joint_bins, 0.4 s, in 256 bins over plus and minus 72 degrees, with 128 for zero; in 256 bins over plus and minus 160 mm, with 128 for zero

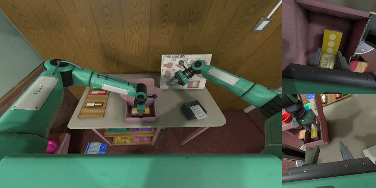R joints 69 52 -75 89 126 -68 -63, 607 -197 1034, -12 77 -63, 99 3 -16, 56. L joints 87 16 -112 105 81 -68 2, 480 -1 906, 0 -1 -100, -100 -2 0, 43. Torso joints 721. Base. Head 0 50. Camera 133 -2 1507, 64 0 -77, 0 -100 0

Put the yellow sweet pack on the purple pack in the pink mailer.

128 128 128 128 128 128 128 130 126 127 127 126 126 129 128 95 128 128 128 128 128 128
